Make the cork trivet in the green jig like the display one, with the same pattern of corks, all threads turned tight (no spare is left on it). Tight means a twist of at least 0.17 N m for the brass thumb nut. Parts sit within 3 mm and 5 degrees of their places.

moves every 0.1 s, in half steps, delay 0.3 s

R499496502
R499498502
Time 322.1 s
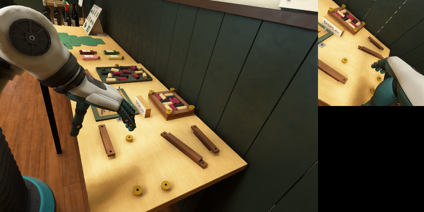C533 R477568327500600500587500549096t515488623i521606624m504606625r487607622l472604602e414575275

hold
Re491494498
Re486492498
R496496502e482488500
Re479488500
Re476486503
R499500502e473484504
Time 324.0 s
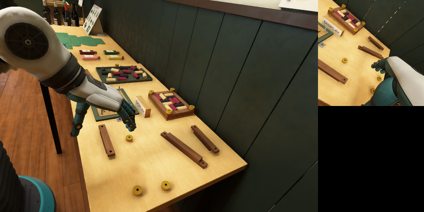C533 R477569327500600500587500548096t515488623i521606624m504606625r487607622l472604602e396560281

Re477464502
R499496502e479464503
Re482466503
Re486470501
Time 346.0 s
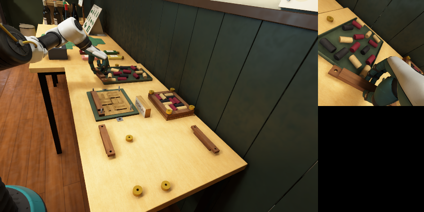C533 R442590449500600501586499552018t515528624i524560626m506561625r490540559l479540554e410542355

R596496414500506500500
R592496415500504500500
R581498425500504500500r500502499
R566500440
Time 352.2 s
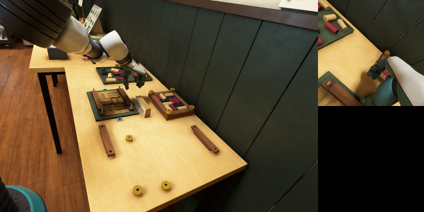C533 R486590428499600502575500566045t515517625i524577626m507577626r491540566l479539559e444515338

R498496499501500498500
hold
hold
hold
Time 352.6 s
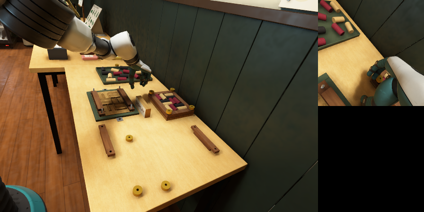C533 R489590431500600500568500573045t515517625i524577626m507577626r491540566l479539559e444516341

hold
B500498498
B500492491
B500484481
B500476471
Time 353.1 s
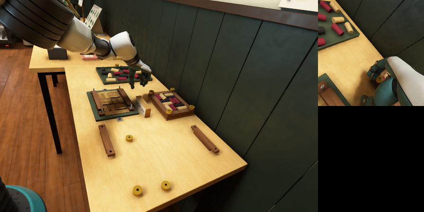C533 R489590431500600500569500573045t515517625i524577626m507577626r491540566l479539559e444516340

B499469463
B499463457
B499460453
B499459450
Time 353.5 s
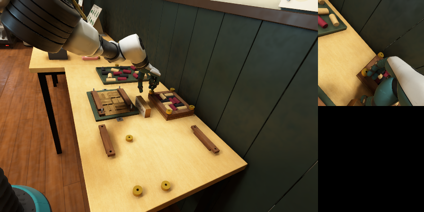C533 R506590419500600500574500567045t515517625i524577626m507577626r491540566l479539559e454516333

B498458449
B498460452
B499463456
B499469462
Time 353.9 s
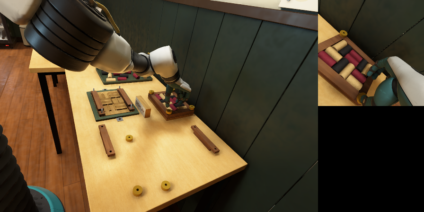C533 R533590397500600500582500557045t515517625i524577626m507577626r491540566l479539559e467516320

B499475470
B500482479
B500492490
hold
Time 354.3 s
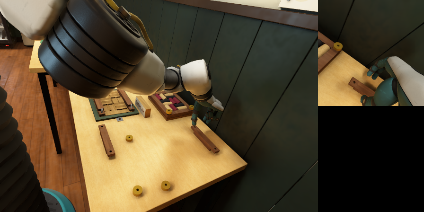C533 R557590370500600501589500546045t515517625i524577626m507577626r491540566l479539559e483516300

hold
hold
hold
hold
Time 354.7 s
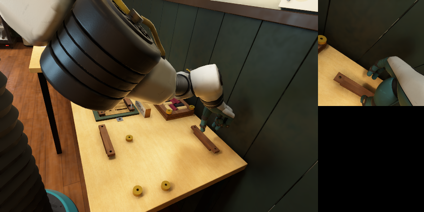C533 R559590367500600501590500544045t515517625i524577626m507577626r491540566l479539559e485516298

R500498500
hold
hold
R495528503t500506500i500494500m500494500
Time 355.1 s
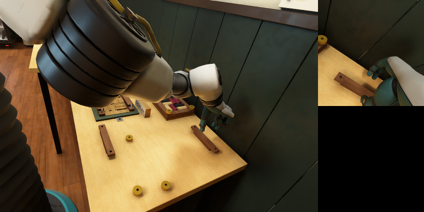C533 R559590367500600500590500544045t515517625i524577626m507577626r491540566l479539559e484516298

R495558506
R494564508i500494500m500494500
R495544506498500499500t500505500i500494500m500494500
R496524502t500505500i500494500m500494500
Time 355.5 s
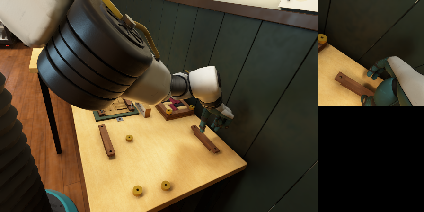C533 R559596367500600500590500544037t515521625i524572626m507572626r491540566l479539559e481521302

R496514499t500505500i500493500m500494500
Rt500505500i500493500m500494500
Rt500505500i500493500m500494500
R497496500t500506500i500493500m500494500
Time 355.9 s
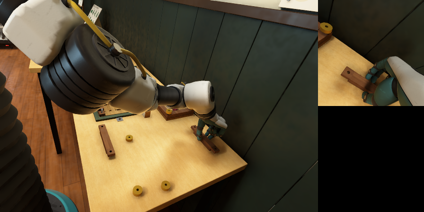C533 R558602368500600500590500544026t515525625i524566626m507566626r491540566l479539559e478526307

Rt500504499i499497499m500498499
Rt501509497i499496498m499497498r499500499l500501499
R497494500t501513496i499495497m499496497r500500497l500500497
R497470500t501514496i499494498
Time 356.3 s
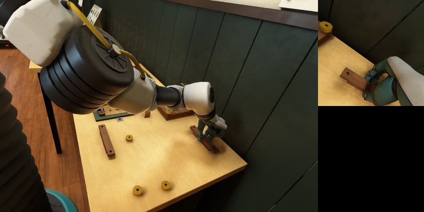C533 R559603368500600500590500544019t515527626i524561627m507561626r491540566l479539559e478527307

R497442500t501512497m500495498r500500497l501500497
R487430503500494500500r500500497l501501497
R469436508500484500500i499493498
R428456523500462500500r500500497l500500498
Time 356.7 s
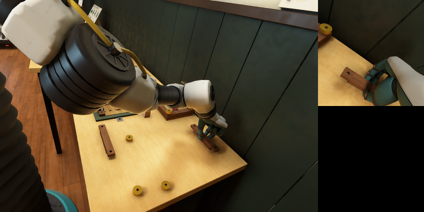C533 R558598368500600500590500544018t515529624i524561626m506562625r490540563l479539556e480524304

R387478535500442500500r500500497l500500498
R363494542499430502500
R356496544499426502500
R359496544500426503500r499501499l500501499
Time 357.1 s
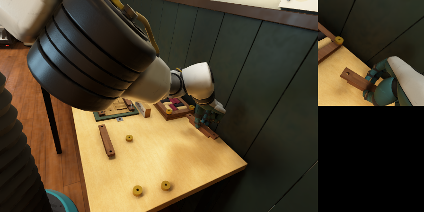C533 R546590372501600500578499563018t515529624i524561626m506562625r491540559l479540553e485513292

R361498545502426501500
R365498543500428500500
R367498543500430500500r500501499l500501499
R367496543499428502500
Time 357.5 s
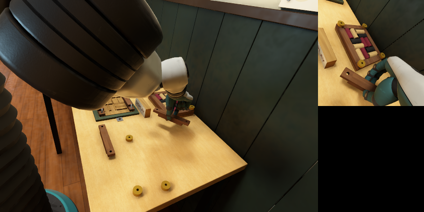C533 R518590380501600500538500593018t515529624i524561626m506562625r490541557l479541552e485510287

R366498544500428503500
R365498546500428503500t502512497r500502499
R366500544502428501500
R399504536502446501500
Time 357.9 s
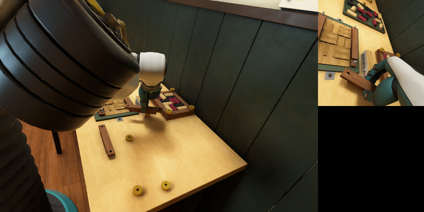C533 R493590387501600499491501600018t515529624i524561626m506562625r490541557l478542551e479519289

R441510521500468500500
R477520509499488502500
R492522504
R497516503
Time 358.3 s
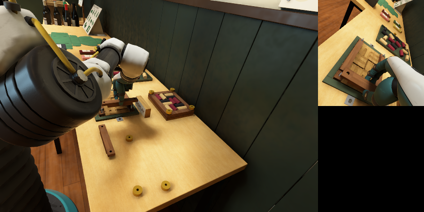C533 R473591394501600500456500590018t515529624i524561626m506562625r490543556l478542551e468533296

hold
hold
hold
R499498502502502501500
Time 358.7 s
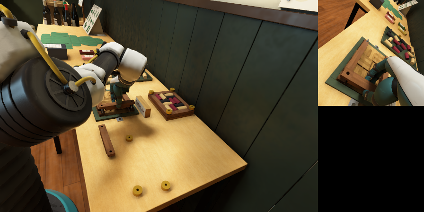C533 R472595394500600500454500589018t515529624i524561626m506562625r490543556l478542551e465536298

R500498500504502501500
R500502500503502500500
hold
R497504500
R497504500
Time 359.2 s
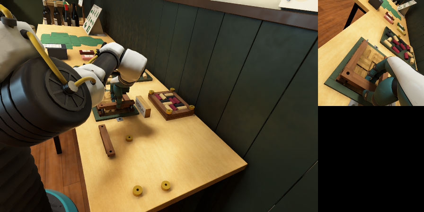C533 R472595394499600501455499589018t515529624i524561626m506562625r490543556l478542551e465535297

R499506502
R499504502
hold
hold
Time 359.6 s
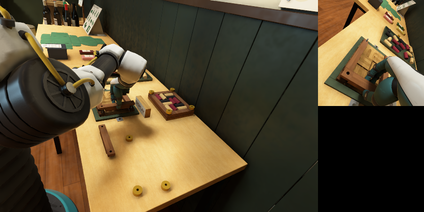C533 R472596394500600501455499589018t515529624i524561626m506562625r490543556l478542551e464536297

hold
R500500497
R501502496502500501500
R501502496
R498502496
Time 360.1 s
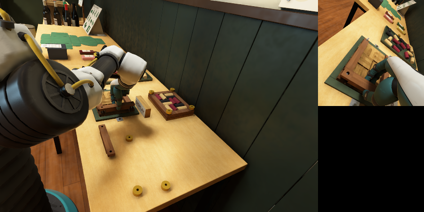C533 R472597394500600501455499589018t515529624i524561626m506562625r490543556l478542551e464536297

R498502499
R502502501
R502506501
R500510500
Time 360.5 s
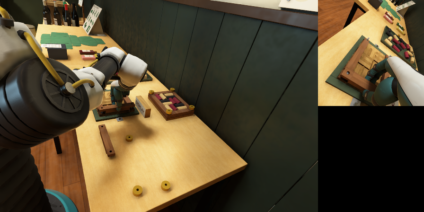C533 R472598394499600502455498589018t515529624i524561626m506562625r490543556l478542551e464536297

R497510500
R497508500
hold
hold
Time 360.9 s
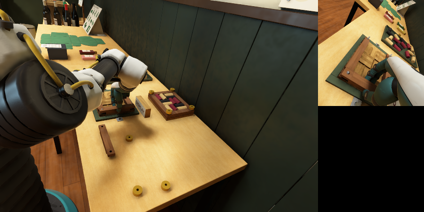C533 R473599394499600502455498590018t515529624i524561626m506562626r490543556l478542551e464536297

hold
Rt500506499i499496499m500497499
Rt500501500i500499500m500499500
Rt500498500i500502500m500502500
Rt500496500i500504500m500504500
Rt500490499i500513499m500511499r500499502l500499501
Rr500497503l501497503
Rt500496500i500507500r500499505l501498505
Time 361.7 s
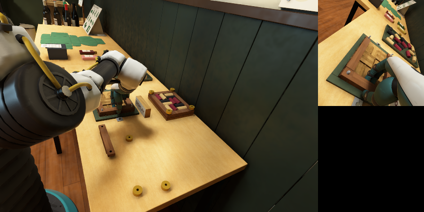C533 R473600394499600502455498589021t515527625i524563626m507564626r490543556l478542551e463537298

Ri499501500m500502500r500499503
Rr500500502
Rr500500502l500500502
R498484499r500500502
